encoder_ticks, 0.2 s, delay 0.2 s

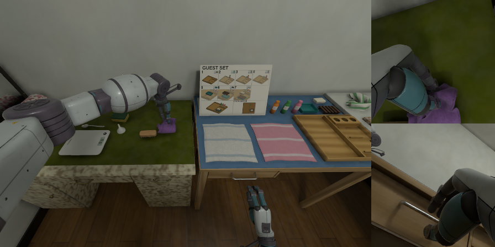R joints 9 47 -44 95 -117 -76 148, 468 -311 659, 97 1 -23, 23 -1 97, 26, tips 22 34 153, 30 81 155, 6 81 155. L joints 99 26 -87 67 69 -77 70, 851 107 774, -42 -21 -88, -79 -39 47, 2, tips 21 -44 154, 31 -67 155, 6 -66 154. Torso joints 442. Base. Head 0 46. Camera 215 0 1398, 70 0 -72, 0 -100 0
2150,2583,1552,3129,719,1188,3726,26,22,34,153,30,81,155,6,81,155,3178,2342,1061,2806,2830,1176,2841,2,21,-44,154,31,-67,155,6,-66,154,442,0,0,2048,2047,2569

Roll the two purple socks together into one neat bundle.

2149,2583,1552,3128,718,1188,3727,26,22,35,153,30,80,154,6,81,155,3185,2354,1038,2847,2793,1188,2883,0,23,-53,150,30,-66,152,6,-71,153,442,0,0,2048,2047,2569
